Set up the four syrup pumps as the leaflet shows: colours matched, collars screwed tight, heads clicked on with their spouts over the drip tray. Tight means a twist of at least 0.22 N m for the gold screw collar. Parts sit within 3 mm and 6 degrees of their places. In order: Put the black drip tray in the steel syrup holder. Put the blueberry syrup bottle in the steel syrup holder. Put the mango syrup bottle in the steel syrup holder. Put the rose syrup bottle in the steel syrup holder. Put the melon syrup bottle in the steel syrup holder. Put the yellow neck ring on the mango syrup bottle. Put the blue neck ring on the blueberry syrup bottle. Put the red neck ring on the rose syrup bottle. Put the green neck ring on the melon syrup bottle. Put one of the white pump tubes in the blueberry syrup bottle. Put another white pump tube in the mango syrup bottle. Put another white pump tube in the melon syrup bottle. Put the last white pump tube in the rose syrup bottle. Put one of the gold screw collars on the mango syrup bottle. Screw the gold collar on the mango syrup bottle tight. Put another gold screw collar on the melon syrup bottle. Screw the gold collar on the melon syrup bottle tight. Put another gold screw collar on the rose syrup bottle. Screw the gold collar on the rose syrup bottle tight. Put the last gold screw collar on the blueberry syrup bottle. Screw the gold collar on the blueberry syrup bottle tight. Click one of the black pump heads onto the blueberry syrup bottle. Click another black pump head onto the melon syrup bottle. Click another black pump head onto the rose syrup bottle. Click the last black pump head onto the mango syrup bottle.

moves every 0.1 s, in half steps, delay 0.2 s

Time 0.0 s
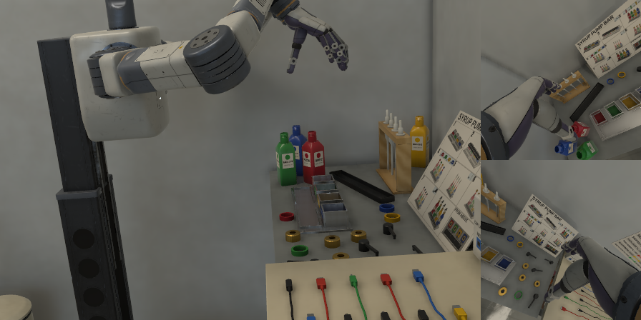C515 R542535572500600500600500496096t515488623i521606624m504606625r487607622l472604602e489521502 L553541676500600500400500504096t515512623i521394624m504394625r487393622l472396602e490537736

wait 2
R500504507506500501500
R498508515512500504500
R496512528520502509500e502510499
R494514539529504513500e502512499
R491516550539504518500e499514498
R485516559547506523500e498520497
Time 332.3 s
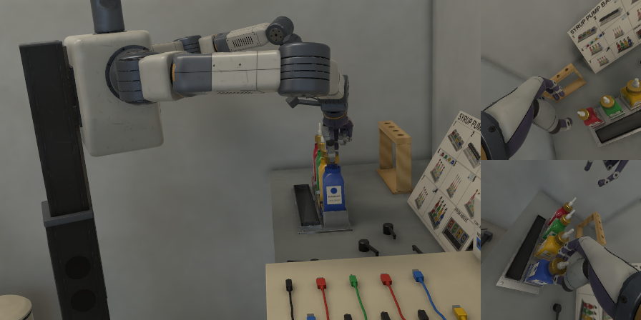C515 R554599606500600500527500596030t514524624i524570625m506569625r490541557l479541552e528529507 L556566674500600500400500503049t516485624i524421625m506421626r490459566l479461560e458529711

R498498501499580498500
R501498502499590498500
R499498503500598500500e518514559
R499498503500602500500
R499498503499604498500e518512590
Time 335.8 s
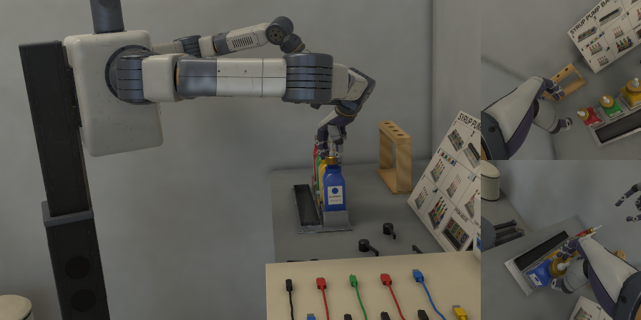C515 R554599606500600500454500589046t515516624i524577625m506578625r490540566l479539560e530535516 L556566674500600500400500503049t516485624i524421625m506421626r490459566l479461560e458529711

R500500500499396498500 Le498500501
R502498499497394499500
R502498499497394499500 L500496500499500498500
R500502500496394498500e487492593
R500502500498394497500
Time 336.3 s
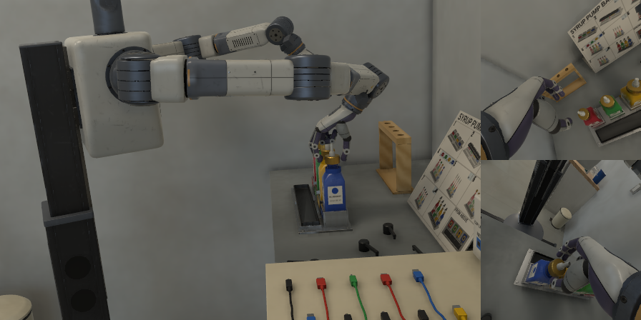C515 R554599607500600502401500514046t515516624i524577625m506578625r490540566l479539560e533537543 L556566674500600500400500503049t516485624i524421625m506421626r490459566l479461560e458528711

R502500499498394497500e489478558
R503500498498400497500
R503498498496436498500
hold
R502500499499496498500
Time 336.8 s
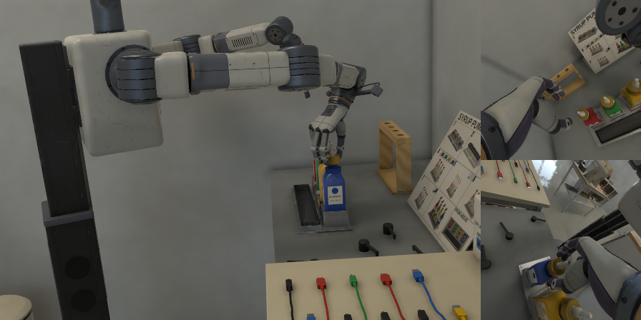C515 R554599607499600501430500429046t515516624i524577625m506578625r490540566l479539560e530534559 L556566674500600500400500503049t516485624i524421625m506421626r490459566l479461560e458528712

hold
hold
R500498500500504500500t500506500i499494500m500495500
R500498500500514500500t500512500i499488500m500489500
R502500499500548500500m500489500
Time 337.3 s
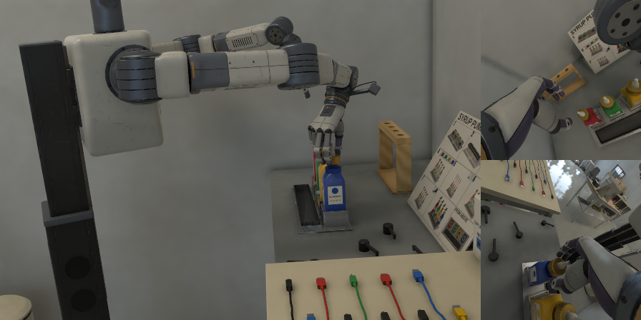C515 R554599607500600500438500421046t515516624i524577625m506578625r490540566l479539560e530533560 L556566674500600500400500503049t516485624i524421625m506421626r490459566l479461560e458528712

R502502499500582500500t500505500i500499500m500499500e506516475
R502502499500602500500t502515496i499495498m500498498r500500498l500500498
R500502500500606500500t504525492i498490497m500493496r500500497e513512438
R500502500500604500500t505525491i498487496m500490496l501500497
R499500498502604499500t505526492i498483496m499487496r500500497l501501497e512506405
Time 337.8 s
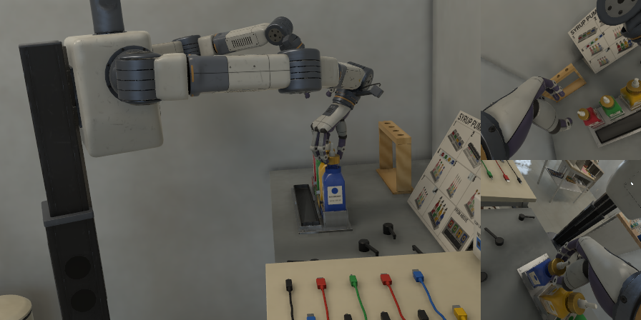C515 R554599607500600500407500462033t514523624i524571625m506570625r490540565l479539559e531536555 L556566674500600500400500503049t516485624i524421625m506421626r490459566l479461560e458529712

R499500498502606499500t505525492r500500497
R499500498503608501500l500500498e498498383
R499500498503608501500t506527492m500490497r500500497l500500498
R499500498503604501500e486486394
R499500498502604499500r500501497l500501498
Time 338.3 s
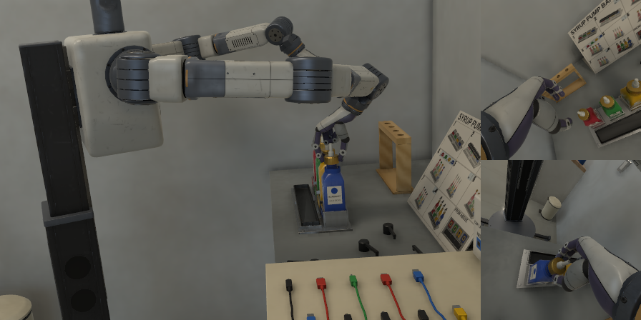C515 R554599607501600499411501545030t514525624i524570625m506568624r490540561l479540555e533537531 L556566674500600500400500503049t516485624i524421625m506421626r490459566l479461560e458529712

R497500499502600499500e483466428
R496500500503586501500
R497502502502572499500r499501499l500501498e490440473
R498502501502564499500
R498500501500562500500
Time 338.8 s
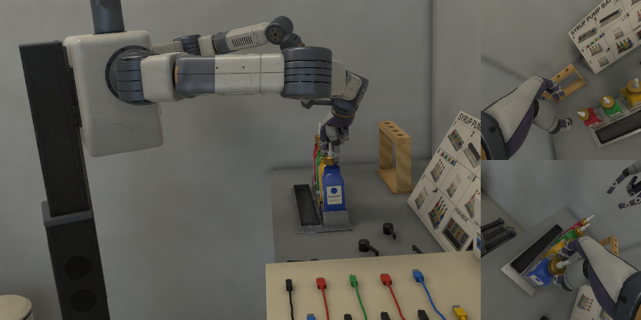C515 R554599606500600499482501598030t515525624i524571625m506569624r490541558l479540553e529530510 L556566674500600500400500503049t516485624i524421625m506421626r490459566l479461560e458528712

R497502499500560500500r500501499e496466498
R498502501500556500500e499494498
R498502501500560500500
R498502501500568500500
R499502503499578498500
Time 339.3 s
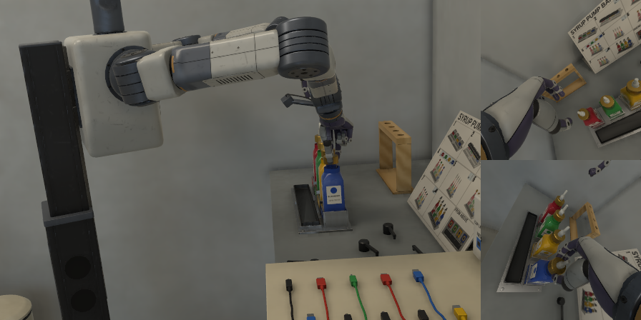C515 R554599606500600500537500593030t515525624i524571625m506569624r490542557l478541551e528520509 L556566674500600500400500503049t516485624i524421625m506421626r490459566l479461560e458529712

R499502503499586498500
R499500503499596498500e518512562
R501500502500602500500
R499502503499604498500
R498502501497606499500e513520596
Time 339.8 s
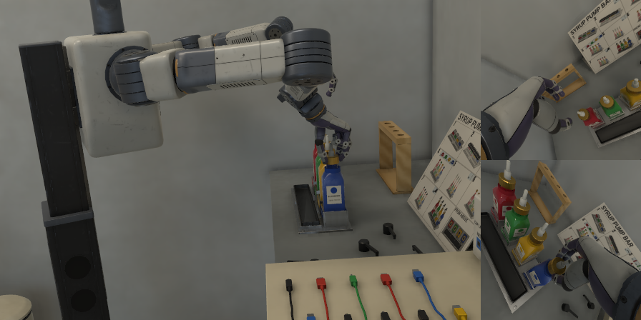C515 R554599606499600500592501539030t515525624i524571625m506569624r490542556l478541551e531524517 L556566674500600500400500503049t516485624i524421625m506421626r490459566l479461560e458529712

R500502500497606499500
R501502502498588501500e504518578
R498500501498546501500
hold
Rt506524492i498485496m500491497r500501499
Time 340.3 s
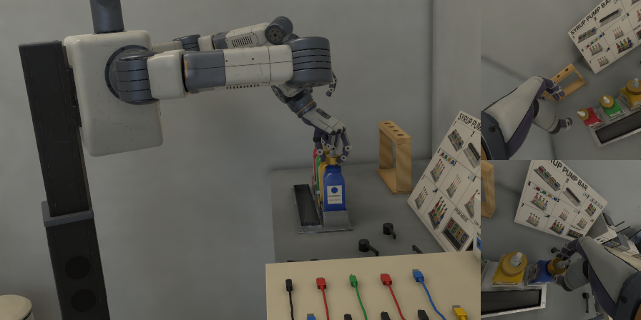C515 R554599607500600501588500453030t514525624i524571625m506569624r490542556l478541551e533529538 L556566674500600500400500503049t516485624i524421625m506421626r490459566l479461560e458529712

R500500500t505518495i498488497m500494498
Rt504517496i498489498m500495499
R501500502500498500500t501508498i499495499m500498499
R501500502500492500500t499500500i501500500m500501500r500499500
R500502500500464500500t499498500i501502500m500502500
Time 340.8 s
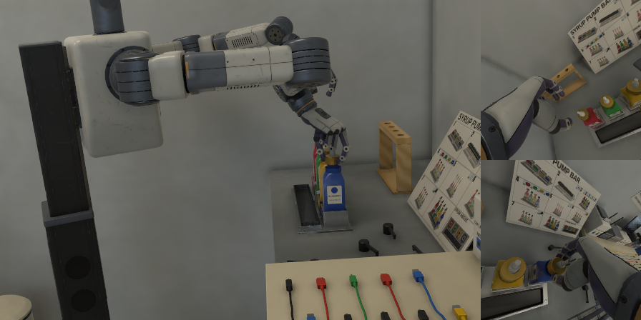C515 R554599606500600500585500447031t516524624i523571625m506569624r490543556l478541551e533530540 L556566674500600500400500503049t516485624i524421625m506421626r490459566l479461560e458529712

R502502499500426500500t499496500i500504500m500504500e498482444
R502500499500402500500t500493500i500507500m500508501r500499503l500499503
R499498498500396500500t500493500i500504500m500508500e490480412
R499500498500396500500t500496500m500504500r500499507l501498506
R499500498500396500500t500499500e482486415
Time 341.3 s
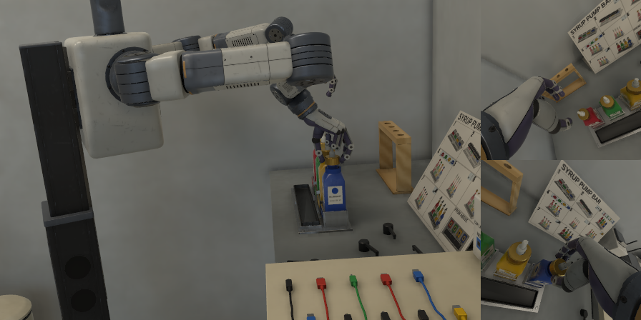C515 R554600607500600500600500490040t515520624i524576626m506574625r490542556l478541551e533527529 L556566674500600500400500503049t516485624i524421625m506421626r490459566l479461560e458529712

R500500500502402499500l500500503
R498500501503410501500r500500502l500500503e485472457
R500502500501418502500r500500502l500500502
R502498499501430502500r500500502
R502498499503442501500r500500502l500500501e497482499
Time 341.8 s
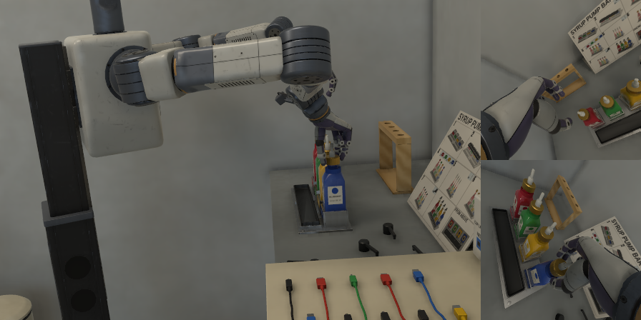C515 R553600607500600499570501572047t515516624i524578626m506578625r490541563l478539557e529522512 L556566674500600500400500503049t516485624i524421625m506421626r490459566l479461560e458529712

R503500501502446499500
R503500501500444500500
R500500500500440500500e504540500
R500500500501436502500
R500500500500434500500
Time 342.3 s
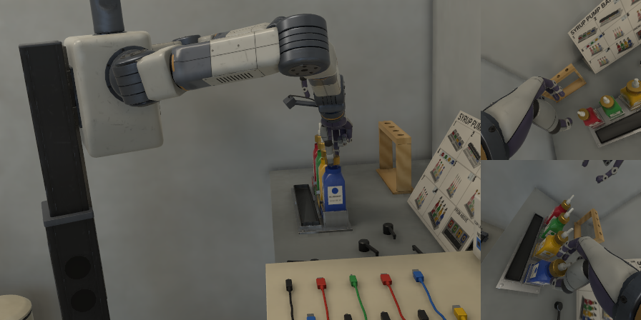C515 R554600607501600499526500596047t515516624i524578626m506578625r490541566l478539559e528520511 L556566674500600500400500503049t516485624i524421625m506421626r490459566l479461560e458529712

R500500500500418500500
R500500500500404500500e515544559
R500502500500396500500
R499500503500392500500e516518601
R499500503500392500500
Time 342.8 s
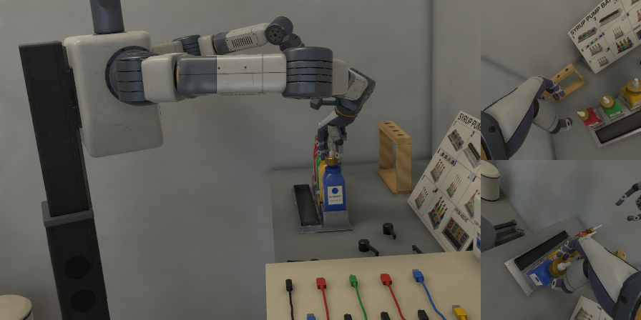C515 R554599606500600500455500589047t515516624i524578626m506578625r490541566l478539560e531533517 L556566674500600500400500503049t516485624i524421625m506421626r490459566l479461560e458529712

R498500501499394498500e506500612
R500502500497396499500
R502500499497394499500
R502500499496394498500e488490595
R502500499498396497500
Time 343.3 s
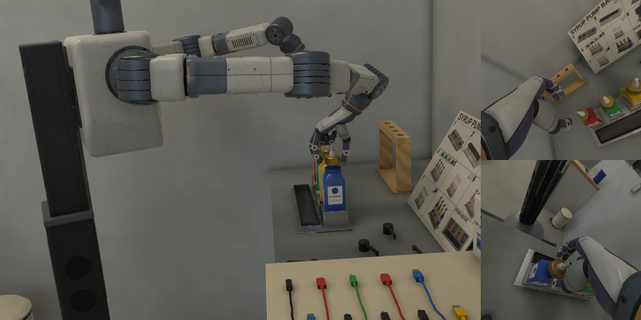C515 R554599607500600501401499514047t515516624i524578626m506578625r490541566l478539560e533536543 L556566674500600500400500503049t516485624i524421625m506421626r490459566l479461560e458529712

R503498501498394497500
R502500499498402497500e492478540
R502500499498434497500
hold
hold
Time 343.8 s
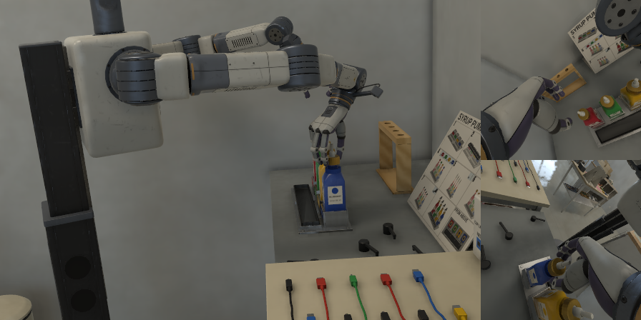C515 R553600607499600501429500429047t515516624i524578626m506578625r490541566l478539560e530533560 L556566674500600500400500503049t516485624i524421625m506421626r490459566l479461560e458529712

hold
hold
R501498502499504498500t500506500i500493500m500495501
R501498502500512500500t500512500i500488500m500489501
R500500500500546500500m500488500
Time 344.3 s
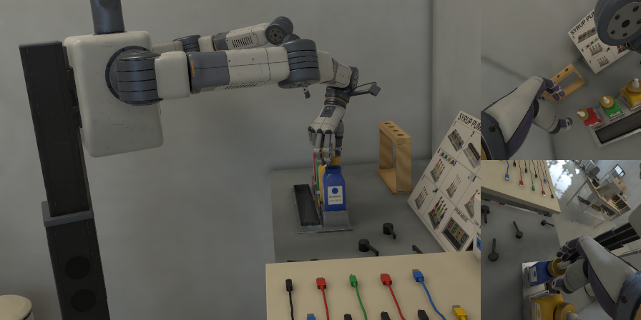C515 R554600606500600501438500422047t515516624i524578626m506578625r490541566l478539560e530532561 L556566674500600500400500503049t516485624i524421625m506421626r490459566l479461560e458529712

R501502497500582500500t501506499i499497499m500498499r500500499
R502502499500602500500t503515496i498493497m500497497r500500497l501500498e510516456
R502502499500604500500t504526492i498489496m500492496
R499502498501606502500t504527491i498487496m500490496r500500497l501501497e513508414
R499500498503606501500t504527491i498484496m500488496r500500497
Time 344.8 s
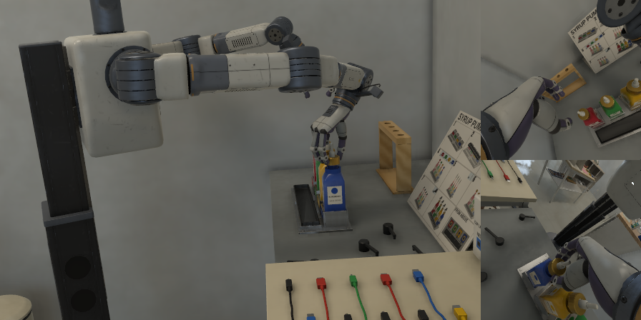C515 R554599607500600500408500461033t514523624i524570625m506571625r490541565l478539559e531535556 L556566674500600500400500503049t516485624i524421625m506421626r490459566l479461560e458529712

R499500498502606499500t505526492i498483496m500487496l501500498e506496393
R499500498501606502500r500500497l500500498
R499500498503606501500l500500498
R499500498502606499500e487484395
R497500499502606499500t506527491m499489496r500501497l500501498
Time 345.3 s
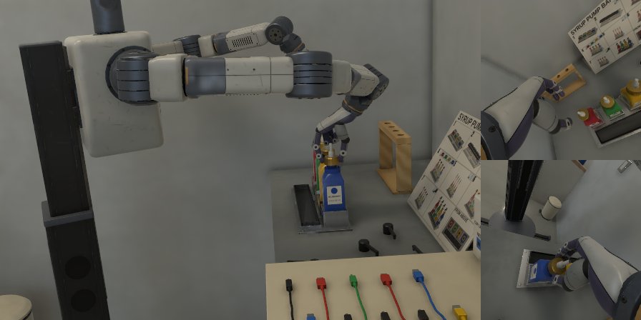C515 R554600607500600499415501553030t513525624i525570625m506569625r490541561l479540555e533535532 L556566674500600500400500503049t516485624i524421625m506421626r490459566l479461560e458528712

R497502499503600501500e484460425
R497500499503584501500
R498500501502570499500r499501498l500501498e492442479
R498502504501562497500
R497500502500558500500e495424515
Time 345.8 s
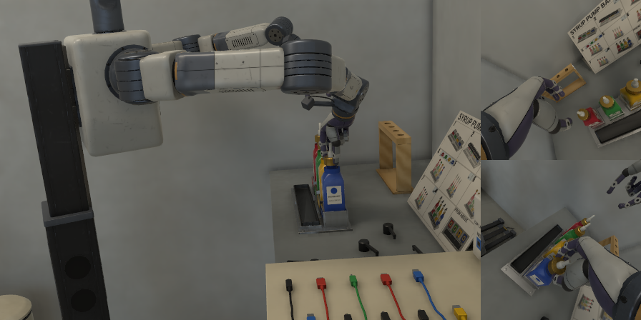C515 R554600606500600499488501599030t514525624i525570625m505568624r490541557l479541553e529528512 L556566674500600500400500503049t516485624i524421625m506421626r490459566l479461560e458528712

R496500500501554502500e496440517
R497502499500550500500e498474508
R498502501500548500500e501518494
R500502500500554500500e503550486
R502502499500572500500e505564490
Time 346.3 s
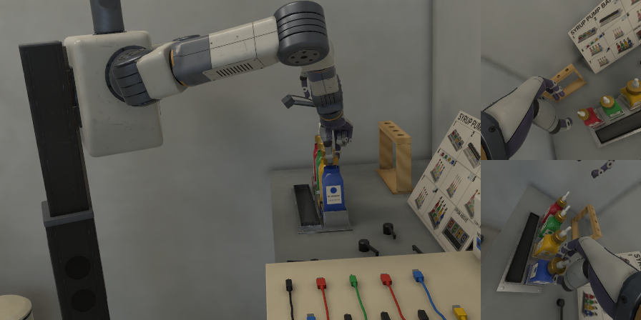C515 R554600606500600500538500593030t515525624i525571626m505568624r490542556l478542551e528513513 L556566674500600500400500503049t516485624i524421625m506421626r490459566l479461560e458528712

R503502501499592498500
R501502502499602498500i496483495m501491497r500501500
R499500503499606498500e519518573
R499500503500606500500
R501500502500606500500
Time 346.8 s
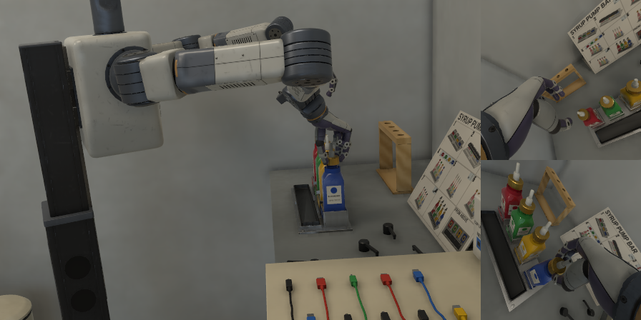C515 R554600606500600500588500547030t515525624i525571626m505568624r490542556l478542551e530525515 L556566674500600500400500503049t516485624i524421625m506421626r490459566l479461560e458529712

R500502500498606501500
R500502500496598500500e505506591
R498502501496564500500
R500500500497526499500
Rt503523493i498484496m501492498
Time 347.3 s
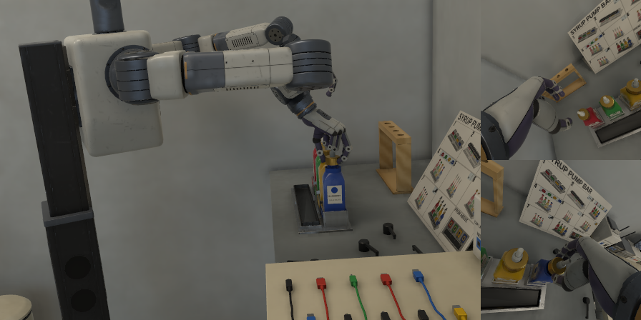C515 R554600607500600501594501465030t515525624i524571625m505569624r490543556l478542551e533530537 L556566674500600500400500503049t516485624i524421625m506421626r490459566l479461560e458528712

Rt503521494i498485496m501494498
Rt503519495i498487497m501495499
hold
Rt502517496i498488497
R501500502500498500500t501508498i499494499m500498499
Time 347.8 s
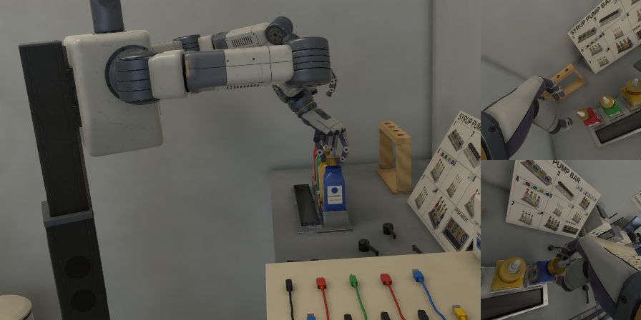C515 R554600606500600500585500447030t515525624i524571626m506569625r490543556l478542551e533529540 L556566674500600500400500503049t516485624i524421625m506421626r490459566l479461560e458528712

R500502500500492500500t500499500i500501500m500501500
R500502500500462500500t500498500i500503500m500503500
R500502500500422500500t500496500i500505500m500505500e499480437
R502500499500398500500t500493500i500507500m500507500r500498502l500499501
R499498498500392500500i500504500m500507500r500498506l500499503e489478410
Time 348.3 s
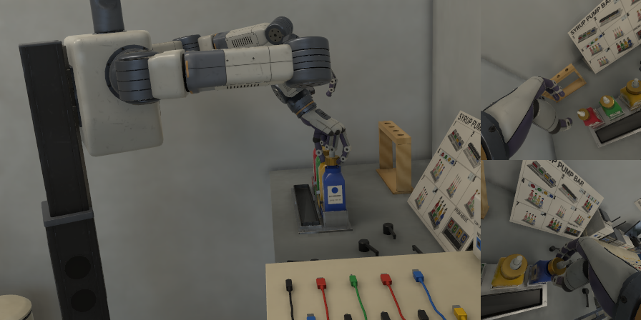C515 R554600607500600500590500457035t515522624i524572626m506571625r490543556l478542551e533529538 L556566674500600500400500503049t516485624i524421625m506421626r490459566l479461560e458528712

R499498498500388500500t500496500m500503500r500500505l500499503
R500500500501388502500t500499500r500499503l501498506e480482416
R500500500501400502500i500499500r500500502l500499503
R500498500503416501500r500500502l500500503e487470464
R500500500503426501500r500500502l500500502
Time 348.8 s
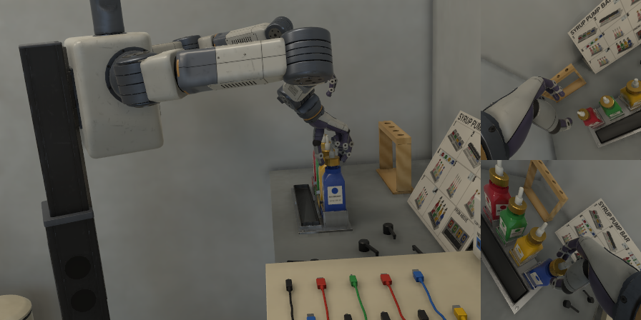C515 R554600607500600499586501550047t515516624i524578626m506578625r490541561l478540555e530524516 L556566674500600500400500503049t516485624i524421625m506421626r490459566l479461560e458529712

R503498501502432499500r500500502
R503500501500440500500r500500502
R503498501500446500500r500500502l501500501e500498500
R502500499500446500500
R502500499500442500500
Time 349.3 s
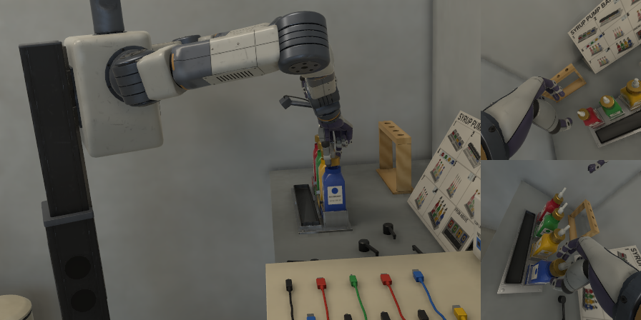C515 R554600607500600499537501593047t515516624i524577626m506578625r490541564l478539559e528517511 L556566674500600500400500503049t516485624i524421625m506421626r490459566l479461560e458529712

R500500500501434502500r500499501e506556506
R500500500501428502500
R498500501500416500500
R498500501500402500500e515542561
R498502501500392500500
